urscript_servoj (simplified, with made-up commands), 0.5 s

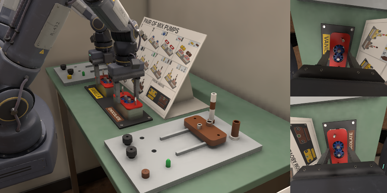R joints -10 32 12 108 -32 53 -47, 419 -101 44, 0 0 -100, -100 0 0, 57. L joints -20 31 0 109 -26 50 -51, 418 99 43, 1 0 -100, 100 1 1, 57. Torso joints 491. Base. Camera 83 -877 439, 42 80 -42, 88 -47 -1
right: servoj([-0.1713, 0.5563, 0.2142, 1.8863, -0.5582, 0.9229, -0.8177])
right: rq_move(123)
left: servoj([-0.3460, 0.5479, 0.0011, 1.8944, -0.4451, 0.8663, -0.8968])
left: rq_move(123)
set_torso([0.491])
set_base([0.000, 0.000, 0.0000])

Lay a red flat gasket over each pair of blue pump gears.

right: servoj([-0.1769, 0.5542, 0.2109, 1.8922, -0.5660, 0.9173, -0.8090])
right: rq_move(93)
left: servoj([-0.3469, 0.5496, 0.0012, 1.8949, -0.4448, 0.8656, -0.8953])
left: rq_move(88)
